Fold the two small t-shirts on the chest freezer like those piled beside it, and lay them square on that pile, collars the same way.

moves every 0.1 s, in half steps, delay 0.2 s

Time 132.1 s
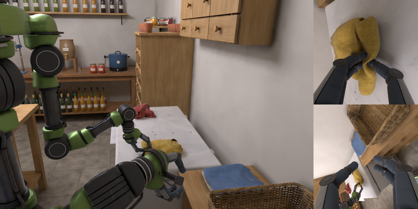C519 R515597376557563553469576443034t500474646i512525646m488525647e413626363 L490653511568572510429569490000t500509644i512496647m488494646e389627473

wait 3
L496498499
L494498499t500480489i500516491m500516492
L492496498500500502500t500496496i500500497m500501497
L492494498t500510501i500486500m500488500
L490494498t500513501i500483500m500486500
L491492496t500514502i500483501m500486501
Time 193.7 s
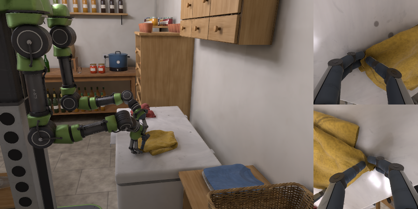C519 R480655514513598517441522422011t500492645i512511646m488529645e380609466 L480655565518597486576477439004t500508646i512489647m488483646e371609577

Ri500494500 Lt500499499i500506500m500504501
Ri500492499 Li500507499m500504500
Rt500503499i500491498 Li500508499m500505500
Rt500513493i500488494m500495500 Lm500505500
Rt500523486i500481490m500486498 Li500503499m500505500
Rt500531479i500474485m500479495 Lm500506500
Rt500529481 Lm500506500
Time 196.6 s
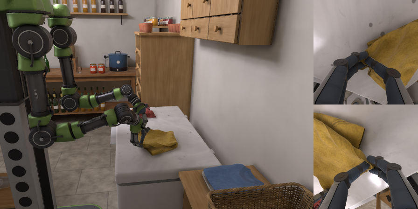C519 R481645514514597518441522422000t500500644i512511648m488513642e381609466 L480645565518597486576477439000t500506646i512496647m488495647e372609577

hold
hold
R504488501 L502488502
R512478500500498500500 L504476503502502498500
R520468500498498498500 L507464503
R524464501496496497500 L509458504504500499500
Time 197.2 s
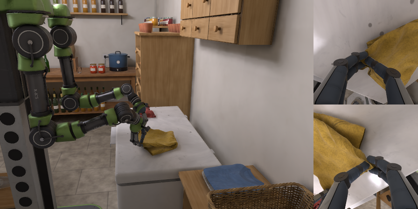C519 R481644514514597518441522422000t500500644i512511648m488513642e381609466 L480644565518597486576477439000t500506646i512496647m488495647e372609577

R524460501 L513454505504500499500
R526454501496496497500 L513450507504500499500
R528450501 L513446507504500499500
R530448502496496497500 L515444505504500499500
R530446502494496499500 L517440505506500499500
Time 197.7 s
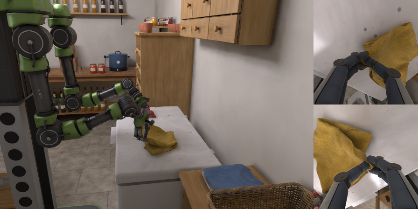C519 R487635515515598516444522420000t500500644i512511648m488513642e389609468 L483634566519598489575478438000t500506646i512496647m488495647e377609577

R532442502494496497500 L517438505
R532438502494496497500 L519434506505500497500
R532434502497496495500 L522432504
R532430502499498496500 L526430505503500494500
R534428502499500494500 L529428506503500493500
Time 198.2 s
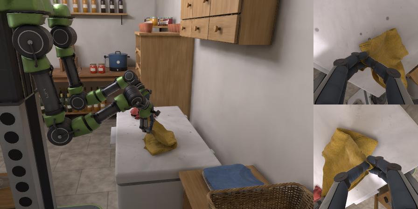C519 R494623515516598513446520418000t500500644i512511648m488513642e400608471 L487622568520598492575480437000t500506646i512496647m488495647e385608578

R534426502502500492500 L531426506502500490500
R534424504502500490500 L532426504502500490500
R534422504502500490500 L532424504502500490500
R531420506500500490500 L532422504502500492500
R529418506500500490500 L528420503502500492500
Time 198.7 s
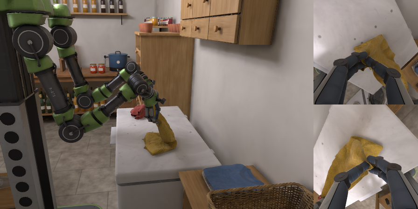C519 R501610516521597514448523418000t500500644i512511648m488513642e408606474 L493608569525597493574477437000t500506646i512496647m488495647e393606578

R524416505502500490500 L524420505502500490500
R520416504502500488500 L518418503502500488500
R514414501502500488500 L512416502501500486500
R510414502503500486500 L508414502501500484500
R506414501501500484500 L506414501503500484500
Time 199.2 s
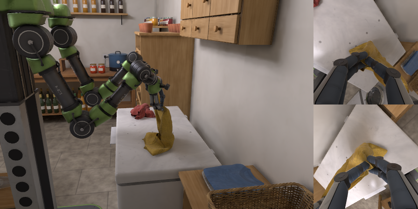C519 R507591517529595515450528418000t500500644i512511648m488513642e420602477 L499590569532594494572472436000t500506646i512496647m488495647e406602579

R504414501501500482500 L506414501503500484500
R504412501501500482500 L504416499503500484500
R504414501503500484500 L502418500501500484500
R502416500503500484500 L500420500501500484500
R500422500503500484500 L498424500503500484500
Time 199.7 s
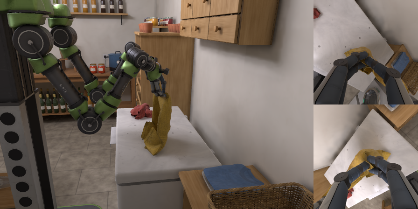C519 R509574517540590516453535419000t500500644i512511648m488513642e428598479 L501573570543590496568465436000t500506646i512496647m488495647e414598580

R496426499503500484500 L496426499503500484500
R492428498503500486500 L492430498503500486500
R488432498500500488500 L486434497502500488500
R482436497500500488500 L480438496502500488500
R476440497500500488500 L476442495502500488500
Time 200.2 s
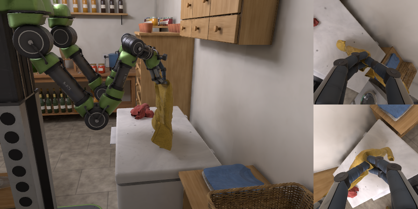C519 R509558517549586518457541419000t500500644i512511648m488513642e435594481 L501558570552585497564459435000t500506646i512496647m488495647e421594580

R472444497502500490500 L472446497502500490500
R468446496502500490500 L470448496502500490500
R469452494502500492500 L468452496502500492500
R469454494502500492500 L469456494500500492500
R471460494502500492500 L471460494500500492500
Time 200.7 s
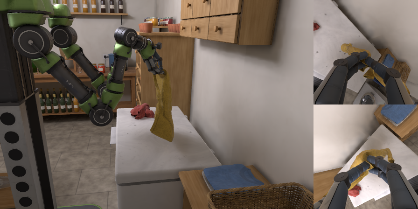C519 R505548517554582518460544420000t500500644i512511648m488513642e438591483 L497548569557582498561456435000t500506646i512496647m488495647e425592580

R472464497502500492500 L472466495
R480476498 L480476498501500496500
R488486498
R494494499 L494494499
hold
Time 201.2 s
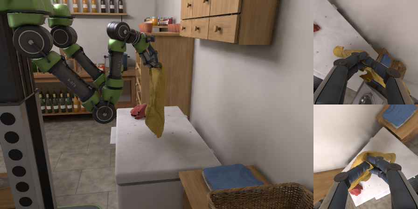C519 R500541516558579519462547420000t500500644i512511648m488513642e441589485 L492541568561579498559453435000t500506645i512496647m488495647e429589580

hold
B499500500
B493500500
B481500500
B468500500
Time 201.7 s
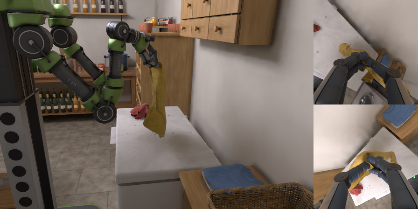C519 R499541516558579519462547420000t500500644i512511648m488513642e441588485 L491541568561579499559453435000t500506645i512496647m488495647e429589580

B457500500
B448500500
B441500500
B437500500
B436500500
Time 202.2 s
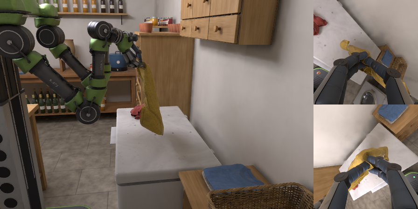C519 R474540512558579519462547420000t500500644i512511648m488513642e416588482 L466540565561579498559453435000t500506645i512496647m488495647e404589576

B437499500
B442499501
B448500501
B457500500
B467500499
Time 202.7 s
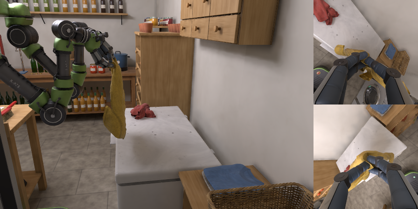C519 R442540508558579519463547420000t500500644i512511648m488513642e384588477 L434540560561579499559453435000t500506645i512496647m488495647e371589572

B480500500
B492500500
hold
hold
hold
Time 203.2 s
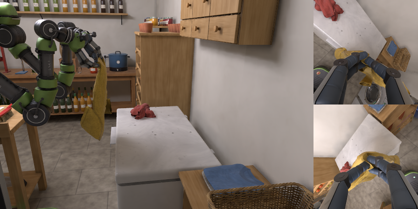C519 R432540507558579519462547420000t500500644i512511648m488513642e374588476 L424541559561579499559453435000t500506645i512496647m488495647e362589570

hold
hold
hold
hold
hold
